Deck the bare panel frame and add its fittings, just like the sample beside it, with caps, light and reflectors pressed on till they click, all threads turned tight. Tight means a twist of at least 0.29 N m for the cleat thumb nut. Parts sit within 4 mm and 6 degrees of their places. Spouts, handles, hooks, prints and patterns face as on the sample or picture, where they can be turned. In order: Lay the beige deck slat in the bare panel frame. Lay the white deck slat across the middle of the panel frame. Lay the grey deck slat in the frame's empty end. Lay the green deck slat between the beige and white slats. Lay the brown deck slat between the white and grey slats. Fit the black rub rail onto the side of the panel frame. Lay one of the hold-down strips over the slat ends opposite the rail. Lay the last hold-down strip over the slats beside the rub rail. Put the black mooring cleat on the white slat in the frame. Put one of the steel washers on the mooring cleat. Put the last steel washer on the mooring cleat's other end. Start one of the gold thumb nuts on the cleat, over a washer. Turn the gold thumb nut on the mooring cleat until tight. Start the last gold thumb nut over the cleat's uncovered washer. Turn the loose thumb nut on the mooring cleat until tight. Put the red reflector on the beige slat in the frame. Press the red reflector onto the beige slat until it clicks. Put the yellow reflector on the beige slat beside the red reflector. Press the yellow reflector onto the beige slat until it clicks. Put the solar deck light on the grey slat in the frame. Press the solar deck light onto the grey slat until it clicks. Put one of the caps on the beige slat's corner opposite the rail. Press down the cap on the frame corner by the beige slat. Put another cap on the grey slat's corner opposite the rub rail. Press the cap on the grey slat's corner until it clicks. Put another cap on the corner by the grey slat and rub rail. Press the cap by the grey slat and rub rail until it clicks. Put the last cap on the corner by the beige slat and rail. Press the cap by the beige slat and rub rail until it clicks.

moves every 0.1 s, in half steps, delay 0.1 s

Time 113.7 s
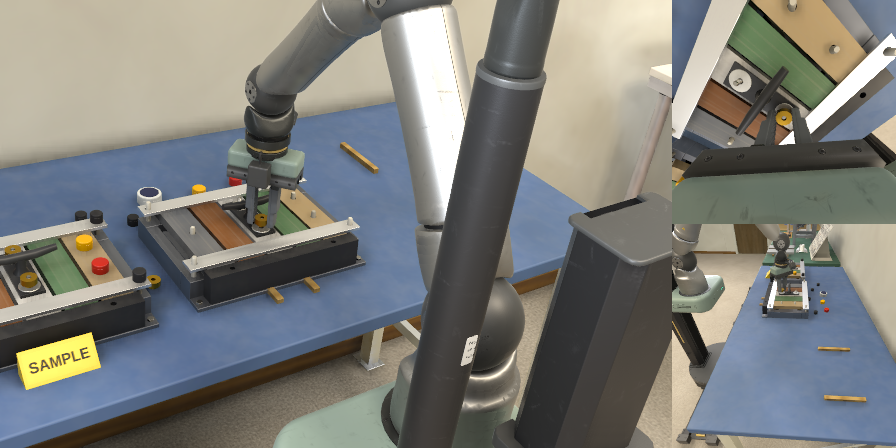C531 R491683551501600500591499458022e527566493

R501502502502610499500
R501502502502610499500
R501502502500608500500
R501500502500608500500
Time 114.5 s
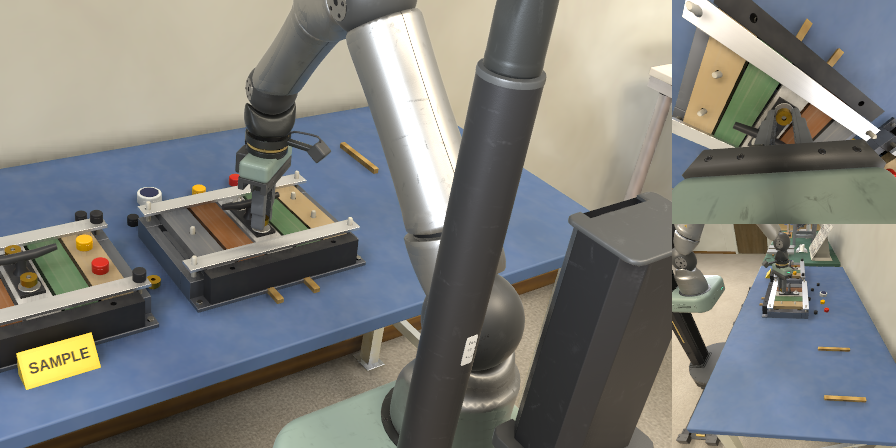C531 R490684551500600499451499413022e516567487

R501500502500560500507
R501500502500512500500
R500500500500460500500
R500500500500420500500
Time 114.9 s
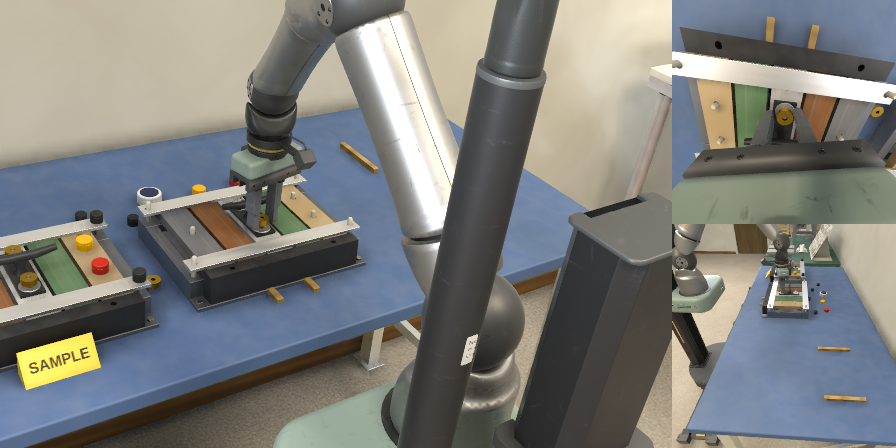C531 R491684551500600499440499420029e515567486

R500500500500400500500e529494516
R500500500500396500500
R500500500500396500500
R500500500500396500500
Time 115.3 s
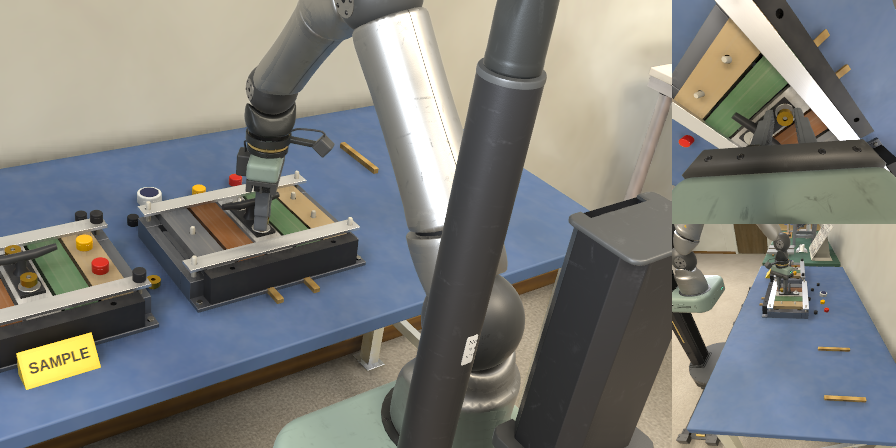C531 R491684551501600499513499401029e521566490

R500500500500396500500
R500500500500398500500
R500500500500398500500
R500500500500396500500
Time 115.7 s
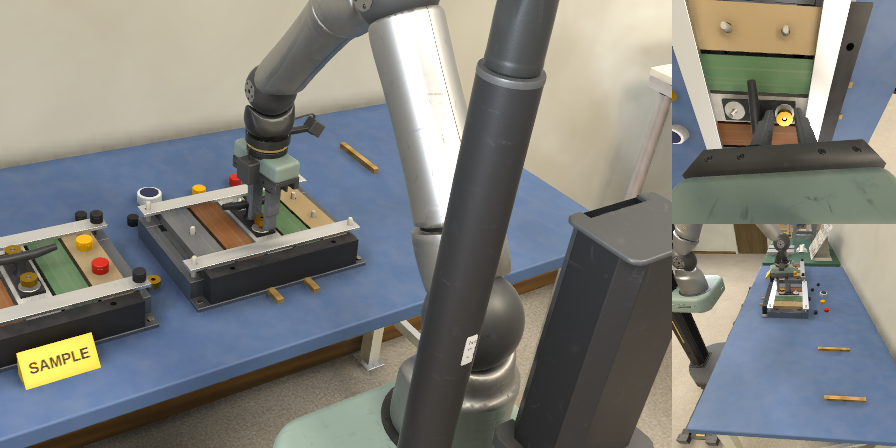C531 R491684551501600500579499439029e526566492

R500500500500396500500
R499500498500398500500
R500500500500396500500e530502518
R500500500500396500500
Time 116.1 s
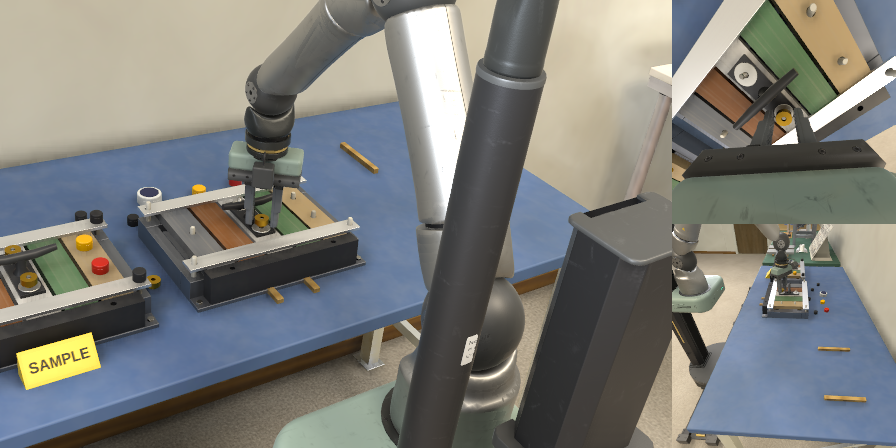C531 R491683551500600501599500514029e531566496

R500500500500396500500
R499500498500396500500
R500500500500398500500
R501500502500398500500
